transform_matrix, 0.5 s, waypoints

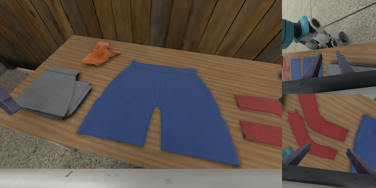R 351 -530 939, 0 0 -100, 0 100 0, 128. L 339 440 896, -50 -49 -72, 10 79 -60, 50. Base. Head 0 55. Camera 143 0 1265, 58 0 -81, 0 -100 0
right matrix: -1.000 0.002 0.000 0.351 0.002 1.000 -0.001 -0.530 0.000 -0.001 -1.000 0.939; gripper: 0.128
left matrix: -0.863 0.095 -0.495 0.339 0.367 0.792 -0.488 0.440 0.346 -0.603 -0.719 0.896; gripper: 0.050
base: 0.000 0.000 0.000
head: 0.001 0.952

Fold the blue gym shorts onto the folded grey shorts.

right matrix: -0.994 0.096 0.045 0.354 0.098 0.995 0.030 -0.531 -0.042 0.034 -0.999 0.930
